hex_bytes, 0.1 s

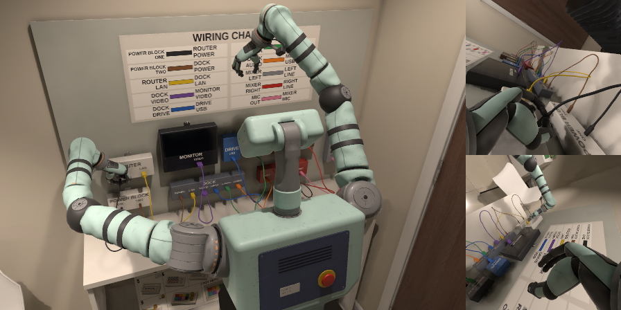R 52 301 1118, 13 84 52, -98 19 -6, 31, tips 13 17 105, 17 61 105, 4 61 105. L -405 695 1043, -10 96 28, -94 0 -35, 0, tips 15 -30 90, 18 -47 91, 5 -38 52. Base. Camera 921, 0 48 88, 100 -1 0

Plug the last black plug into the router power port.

8008008008008008009E58008008008008008008008008007F97FA7F5800800800FFF800800800800800800800800800800800800
